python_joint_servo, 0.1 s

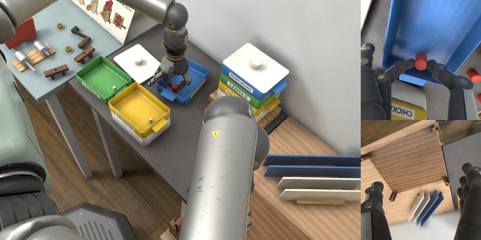R joints 143 50 -132 121 -76 27 63, 448 -291 303, 0 0 -100, 0 100 0, 126, tips 0 -75 145, 23 74 147, 0 74 147, -23 74 147. L joints 91 31 -113 81 -68 4 -83, 586 210 55, 0 -1 -100, 72 -70 0, 17, tips 0 19 144, 23 -80 144, 0 -16 146, -23 -89 140. Torso joints 811. Base. Camera 217 -479 1028, 27 47 -84, 88 -47 2
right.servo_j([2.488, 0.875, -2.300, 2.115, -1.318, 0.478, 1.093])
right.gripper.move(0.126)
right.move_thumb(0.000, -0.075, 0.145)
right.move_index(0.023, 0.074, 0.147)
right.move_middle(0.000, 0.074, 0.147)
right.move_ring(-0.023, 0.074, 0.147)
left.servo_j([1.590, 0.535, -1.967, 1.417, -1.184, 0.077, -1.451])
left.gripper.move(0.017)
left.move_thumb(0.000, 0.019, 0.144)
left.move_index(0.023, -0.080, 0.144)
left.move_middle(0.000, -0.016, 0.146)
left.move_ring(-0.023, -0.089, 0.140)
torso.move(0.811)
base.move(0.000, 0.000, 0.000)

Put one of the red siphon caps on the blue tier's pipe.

left.servo_j([1.577, 0.529, -1.971, 1.406, -1.173, 0.072, -1.455])
left.gripper.move(0.002)
left.move_thumb(0.000, 0.012, 0.142)
left.move_index(0.023, -0.080, 0.145)
left.move_middle(0.000, -0.006, 0.142)
